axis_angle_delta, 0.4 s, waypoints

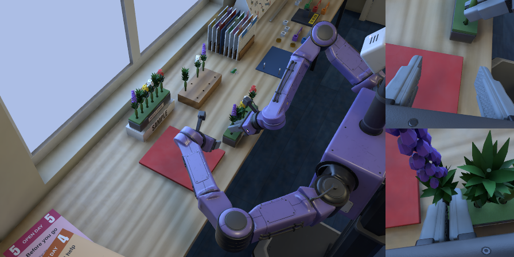R 493 10 94, 71 5 -70, 7 -100 0, 8. L 516 158 147, 5 -69 -72, -100 -7 0, 68. Base. Camera 75 909 1225, 37 -54 -76, -82 -57 1

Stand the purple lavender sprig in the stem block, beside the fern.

right position: -0.1 0.0 -2.0; rotation: -0.60 -0.40 0.69 0.6; gripper: 0.6
left position: 0.0 0.0 0.0
base: 0.0 0.0 0.0
